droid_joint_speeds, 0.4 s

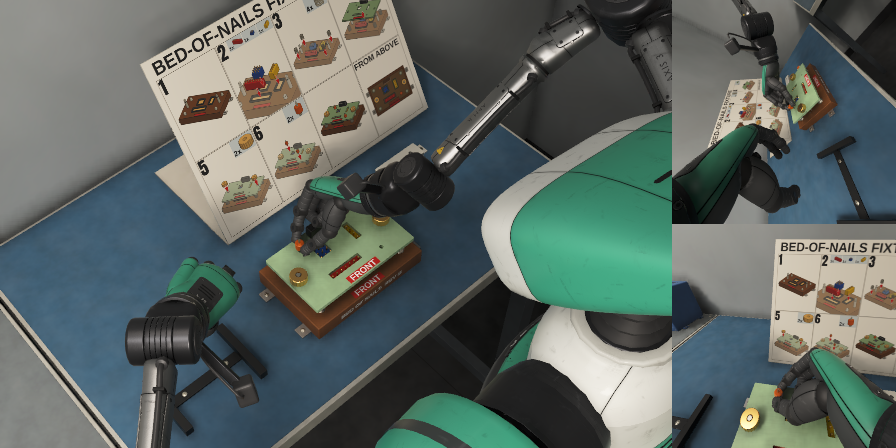R joints -67 142 46 120 23 -42 149, 486 -37 76, 14 56 -82, 97 -25 0, 2, tips 15 34 125, 16 57 125, 7 44 67, -10 41 59, -22 40 54. L joints 50 70 -50 123 82 -49 -42, 462 164 140, 44 1 -90, -17 98 -7, 46, tips 15 -17 124, 24 -78 126, 6 -78 126, -10 -40 66, -22 -39 60. Torso joints 313. Camera -102 498 1156, 42 -43 -80, -73 -68 -1

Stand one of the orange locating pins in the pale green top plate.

[0.01, 0.03, -0.04, -0.01, -0.04, 0.01, 0.06, 1.00, 0.000, 0.000, 0.000, 0.000, 0.000, 0.000, 0.000, 0.000, 0.000, 0.000, 0.000, 0.000, 0.000, 0.000, 0.000, 0.00, 0.00, 0.00, 0.00, 0.00, 0.00, 0.00, 0.52, 0.000, 0.000, 0.000, 0.000, 0.000, 0.000, 0.000, 0.000, 0.000, 0.000, 0.000, 0.000, 0.000, 0.000, 0.000, 0.001]
